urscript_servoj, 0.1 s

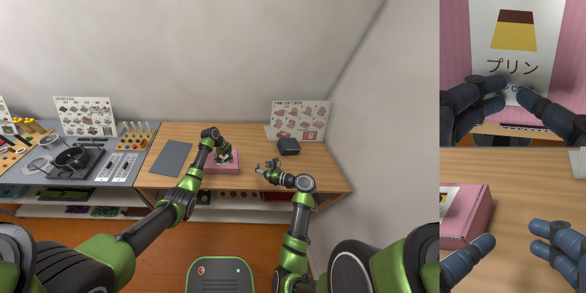R joints 21 -6 121 63 -89 50, 558 -230 176, 83 17 -53, 20 -98 0, 32, tips 0 -25 145, 12 24 146, -12 24 146. L joints -17 35 67 37 -88 110, 651 -22 89, 3 1 -100, -1 -100 -1, 9, tips 0 12 142, 12 -14 144, -12 -14 144. Torso joints 637. Base. Head 0 48. Camera 112 0 822, 67 0 -74, 0 -100 0
servoj([0.3630, -0.1025, 2.1133, 1.0979, -1.5523, 0.8721]) # right
rq_move(191) # right
set_thumb([0.000, -0.025, 0.145]) # right
set_index([0.012, 0.024, 0.146]) # right
set_middle([-0.012, 0.024, 0.146]) # right
servoj([-0.2973, 0.6156, 1.1766, 0.6510, -1.5405, 1.9134]) # left
rq_move(238) # left
set_thumb([0.000, 0.012, 0.142]) # left
set_index([0.012, -0.014, 0.144]) # left
set_middle([-0.012, -0.014, 0.144]) # left
set_torso([0.637])
set_base([0.000, 0.000, 0.0000])
set_head([0.0009, 0.8374])

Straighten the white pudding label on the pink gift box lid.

servoj([0.3627, -0.1016, 2.1124, 1.0977, -1.5523, 0.8724]) # right
rq_move(190) # right
servoj([-0.3024, 0.6209, 1.1581, 0.6531, -1.5278, 1.9111]) # left
rq_move(254) # left
set_thumb([0.000, 0.009, 0.141]) # left
set_index([0.012, -0.009, 0.143]) # left
set_middle([-0.012, -0.009, 0.143]) # left
set_base([0.000, 0.000, -0.0003])
set_head([0.0027, 0.8379])
